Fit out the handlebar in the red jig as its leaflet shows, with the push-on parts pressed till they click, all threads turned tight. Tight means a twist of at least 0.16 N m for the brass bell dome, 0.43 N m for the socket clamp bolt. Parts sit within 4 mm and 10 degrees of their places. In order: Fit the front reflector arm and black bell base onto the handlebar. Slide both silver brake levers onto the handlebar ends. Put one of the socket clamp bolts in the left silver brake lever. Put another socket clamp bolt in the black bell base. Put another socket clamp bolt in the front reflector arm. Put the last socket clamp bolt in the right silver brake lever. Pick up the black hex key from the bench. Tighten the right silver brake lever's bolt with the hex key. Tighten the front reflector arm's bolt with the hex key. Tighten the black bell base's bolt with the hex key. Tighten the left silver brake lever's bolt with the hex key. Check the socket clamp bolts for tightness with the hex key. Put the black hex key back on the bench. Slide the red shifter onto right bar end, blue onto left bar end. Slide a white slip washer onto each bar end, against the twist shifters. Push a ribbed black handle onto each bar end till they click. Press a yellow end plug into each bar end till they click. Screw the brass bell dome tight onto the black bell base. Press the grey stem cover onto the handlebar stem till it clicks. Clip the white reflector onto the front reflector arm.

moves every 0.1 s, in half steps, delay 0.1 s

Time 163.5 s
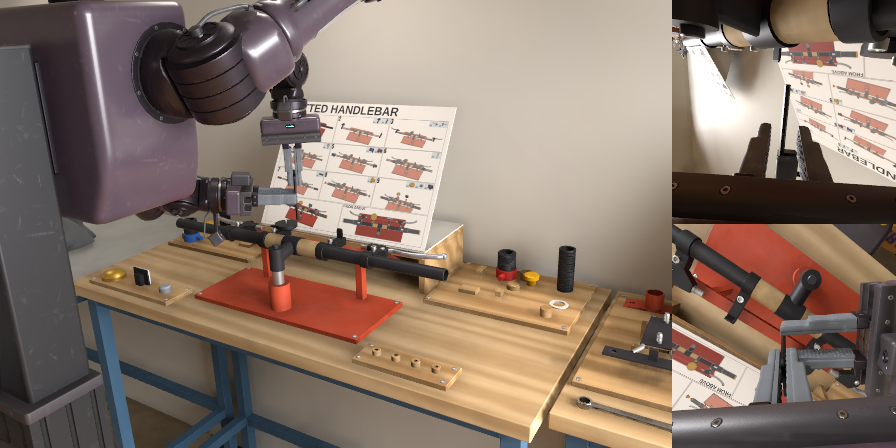C518 R474583546500600499400500493004e509487482 L474589544599509507493500600025e347547571

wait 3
L499502493
hold
hold
L500502494
hold
hold
L490498493
L479494493
R497498494500490500500 L460486494
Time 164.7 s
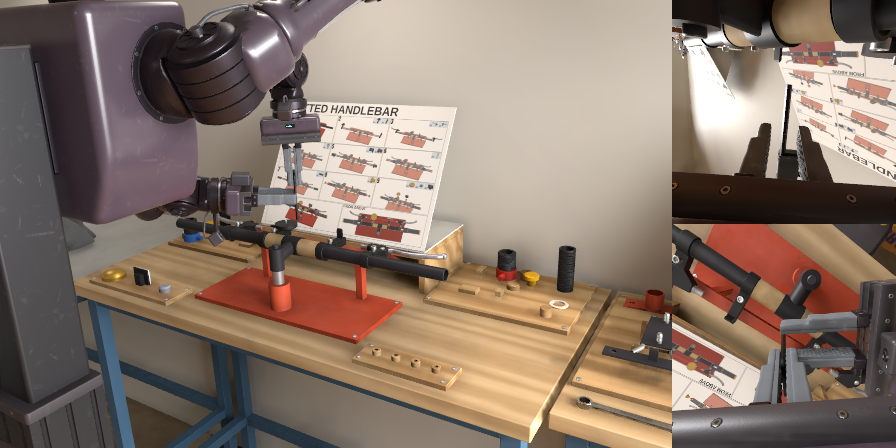C518 R474583546500600499400500493004e509487482 L473588544599509507493500600025e345546570

R500498492501478499500 L442478498
R506498486501458499500e490492504 L431478515
R513498482500438500500e492488500 L427482534
R520498478500418500500e496488496 L430490557e423456469
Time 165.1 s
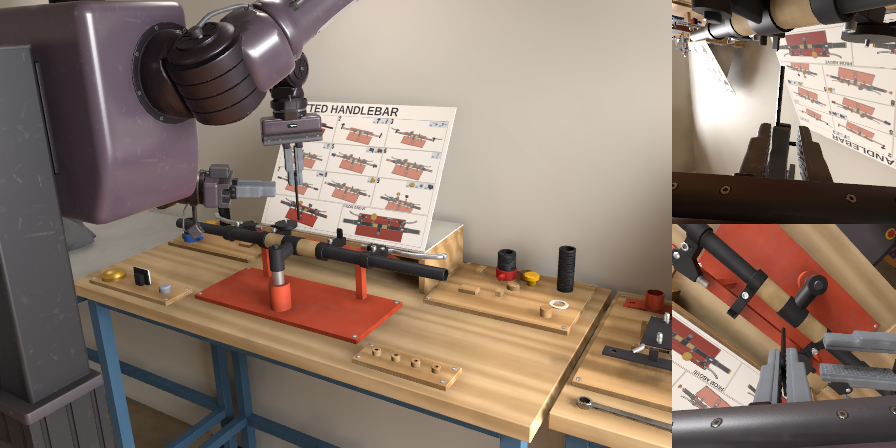C518 R474583544500600500403500475004e509485481 L462584546599509507493500600025e333541568

R524498473500402500500e496486493 L431494573e431460464
R526498472499394501500e494484491 L431496581
R527498471500392500500e492484491 L431494581
R530500471500392500500e496488490 L431494581
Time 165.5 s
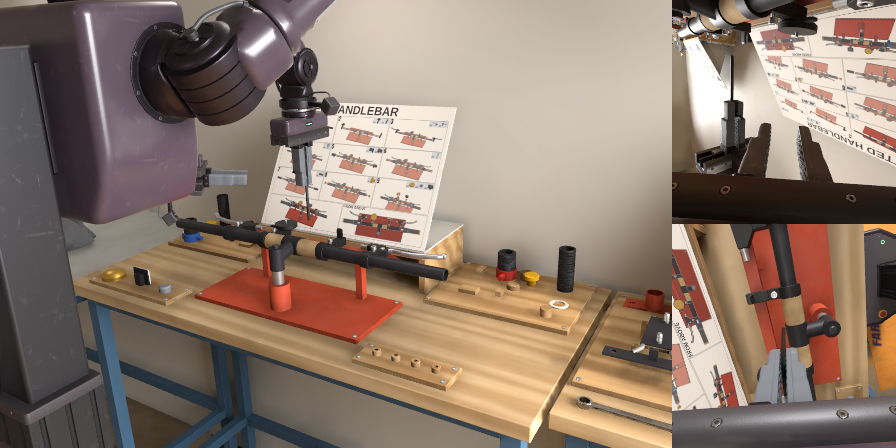C518 R480582539500600500451500413004e509478473 L445581564599508507493500600025e312529556

R531498469500390500500e511508492 L431494581
R531498469500390500500e523522492 L430494583
R533500468500390500500e524526493 L431494581
R534500469500390500500e523526492 L434494578
